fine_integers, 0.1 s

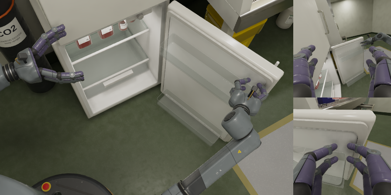R 747 -643 756, 86 -21 -47, -24 -97 -1, 26, tips 22 -22 176, 22 23 176, -22 22 176, -22 -22 176. L 568 10 987, 65 -76 -7, -75 -62 -22, 151, tips 22 88 176, 22 -88 176, -22 -88 176, -22 88 176. Camera 94 -402 1839, 41 12 -90, 28 -96 -1
74670,-64349,75567,25737,-3227,15550,2613,2208,-2191,17600,2211,2342,17621,-2211,2237,17576,-2211,-2219,17551,56810,965,98717,17384,-10478,17967,15130,2209,8762,17588,2211,-8770,17584,-2211,-8770,17584,-2211,8770,17584

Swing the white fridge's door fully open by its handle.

76143,-65158,75546,25693,-3199,15580,2766,2213,-2223,17577,2211,2458,17649,-2211,2283,17622,-2211,-2244,17558,56805,952,98702,17375,-10480,17966,15130,2209,8763,17588,2211,-8770,17584,-2211,-8770,17584,-2211,8771,17584
